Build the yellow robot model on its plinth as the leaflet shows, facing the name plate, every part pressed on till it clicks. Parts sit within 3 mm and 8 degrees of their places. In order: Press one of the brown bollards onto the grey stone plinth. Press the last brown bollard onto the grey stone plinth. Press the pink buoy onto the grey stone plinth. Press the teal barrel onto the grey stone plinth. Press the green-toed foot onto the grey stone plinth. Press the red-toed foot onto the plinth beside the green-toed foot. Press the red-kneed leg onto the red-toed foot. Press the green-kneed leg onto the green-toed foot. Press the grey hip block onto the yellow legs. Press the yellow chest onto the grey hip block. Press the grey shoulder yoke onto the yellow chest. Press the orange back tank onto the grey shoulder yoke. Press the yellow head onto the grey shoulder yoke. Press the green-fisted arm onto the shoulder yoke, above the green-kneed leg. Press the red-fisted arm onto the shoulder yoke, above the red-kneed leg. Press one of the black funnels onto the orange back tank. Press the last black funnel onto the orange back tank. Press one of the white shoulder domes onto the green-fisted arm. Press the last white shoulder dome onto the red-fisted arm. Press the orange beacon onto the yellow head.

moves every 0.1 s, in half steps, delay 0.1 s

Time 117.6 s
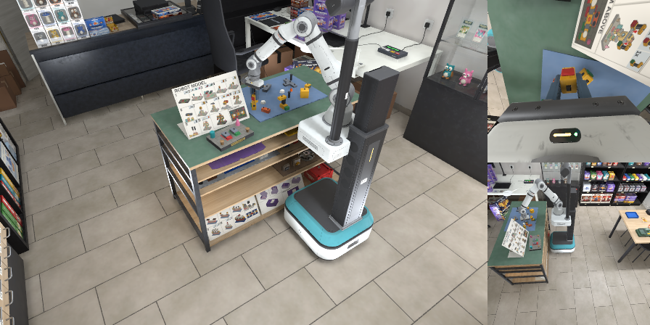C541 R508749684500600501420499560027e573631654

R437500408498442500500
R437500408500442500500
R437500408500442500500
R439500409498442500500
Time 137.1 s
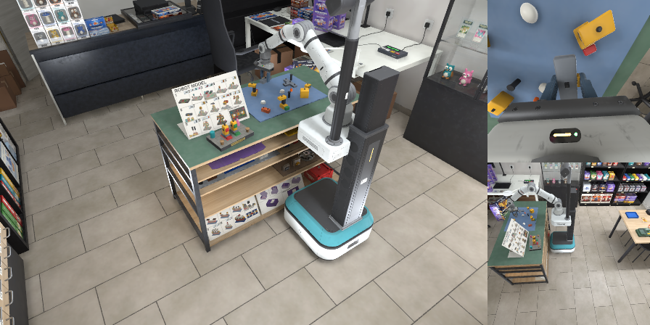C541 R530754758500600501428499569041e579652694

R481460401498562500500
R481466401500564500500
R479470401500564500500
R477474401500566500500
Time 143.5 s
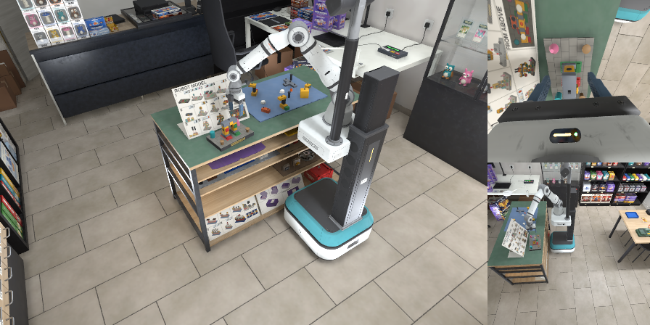C541 R486742643499600500568501427074e564634636

R597494587502482498500
R597494587502482500500
R595496587500482500500
R595498587500482498500
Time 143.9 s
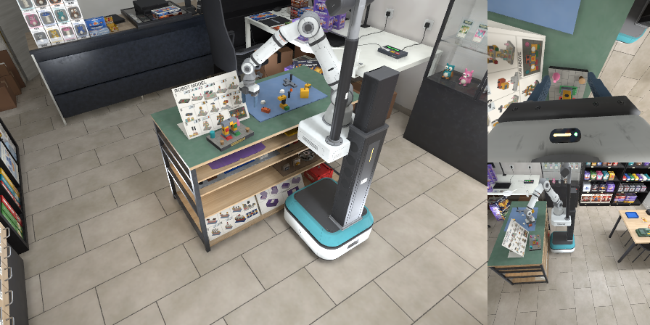C541 R505741660499600500577501436074e577626642

R595500587500482498500
R596500585502482498500
R596500585502482498500
R595502587500480498500
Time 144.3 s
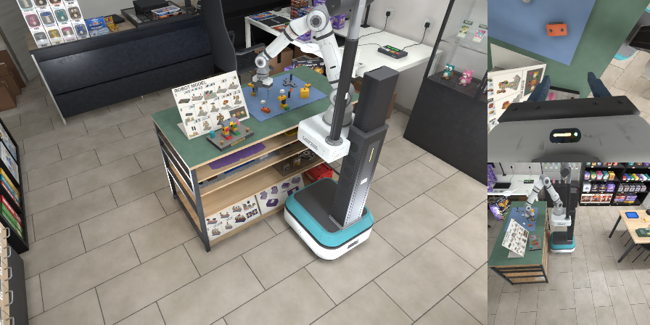C541 R525741677499600500584501446074e589622647

R593502587500480500500
R595504587500482500500
R595504587502482498500
R593506587502482498500
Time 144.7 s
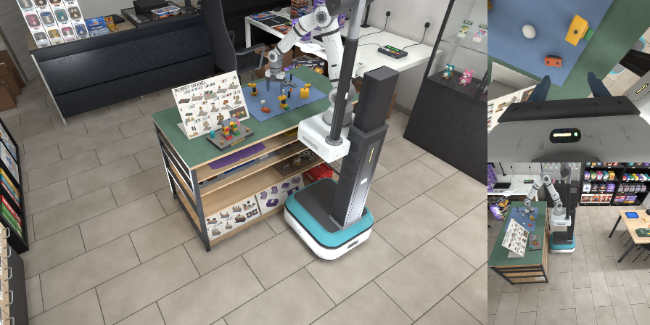C541 R544741694499600499591501458074e598620652

R593508587502482498500
R593510587502482498500
R593510587500482498500
R593512589500482498500
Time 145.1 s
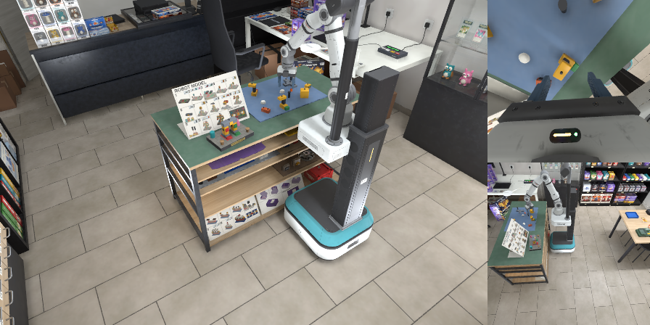C541 R563743711499600500595501469074e604620658

R593516587502482498500
R591518587502482500500
R586522581502482500500
R578524574500484498500
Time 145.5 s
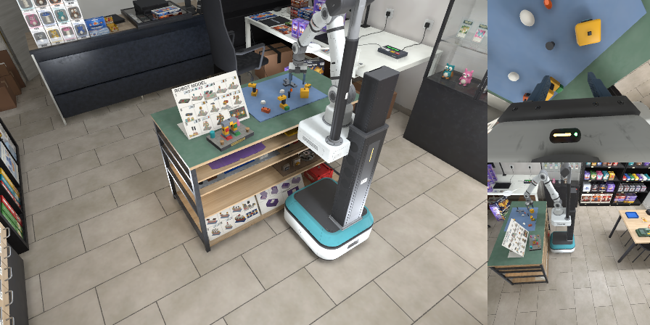C541 R582746728499600500598501482074e609622667

R563528559500488498500
R544530542502492498500
R525526525
R511514511
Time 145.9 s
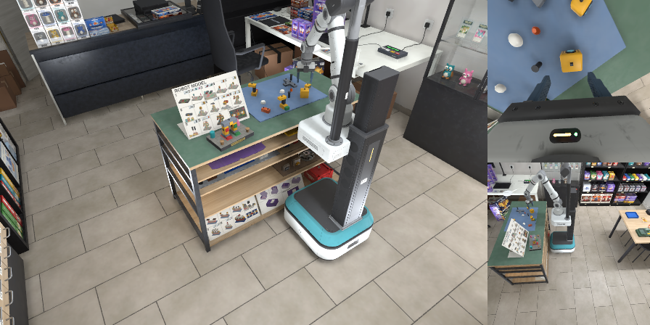C541 R595751740499600500600501490074e612626677

R502504504500500500500
hold
hold
R500522500
